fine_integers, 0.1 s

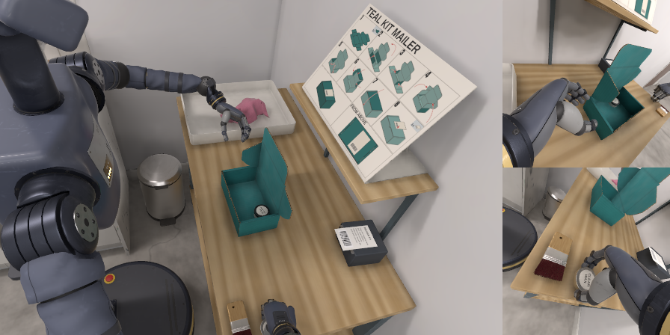R 449 -328 22, 0 1 -100, 21 98 1, 48, tips 15 11 124, 24 73 125, 6 77 125, -10 41 59, -21 40 54. L 496 274 154, -16 -80 -57, -98 19 0, 45, tips 15 -17 125, 21 -77 125, 4 -77 126, -12 -78 121, -28 -79 109. Base. Camera 258 -550 920, 24 64 -73, 96 -27 9
44904,-32786,2234,-3325,-31238,-134,4832,1504,1132,12415,2354,7275,12538,635,7653,12506,-975,4085,5872,-2133,4011,5357,49642,27433,15417,14528,-17666,7546,4527,1498,-1672,12463,2092,-7705,12512,367,-7694,12568,-1208,-7751,12122,-2771,-7916,10921,0,0,0

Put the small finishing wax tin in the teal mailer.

44832,-30879,5419,-3320,-31259,-150,3370,1590,2608,12250,2264,6465,12399,623,6939,12357,-977,4153,5630,-2110,4059,5252,49636,27449,15411,14525,-17669,7555,4572,1481,-1678,12466,2086,-7707,12599,371,-7700,12564,-1205,-7756,12118,-2746,-7962,10869,6,0,1
